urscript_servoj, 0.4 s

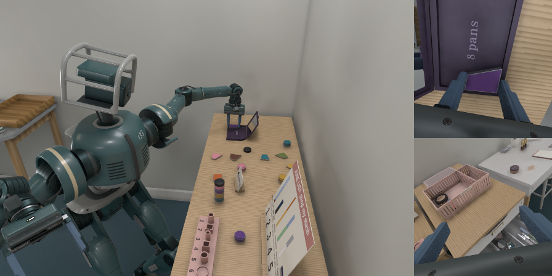R joints 3 64 49 141 -112 94 32, 376 -398 273, 88 -7 -46, -8 -100 0, 110. L joints 90 119 -93 59 -88 88 -124, 45 777 25, -1 -1 -100, -90 -44 1, 50. Torso joints 254. Base. Camera 908 -534 831, -55 67 -50, 78 63 -1
servoj([0.0496, 1.1201, 0.8494, 2.4622, -1.9546, 1.6367, 0.5576]) # right
rq_move(0) # right
servoj([1.5692, 2.0853, -1.6307, 1.0362, -1.5409, 1.5283, -2.1662]) # left
rq_move(140) # left
set_torso([0.254])
set_base([0.000, 0.000, 0.0000])

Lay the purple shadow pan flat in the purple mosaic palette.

servoj([1.5683, 2.0857, -1.6308, 1.0294, -1.5396, 1.5278, -2.1734]) # left
rq_move(147) # left
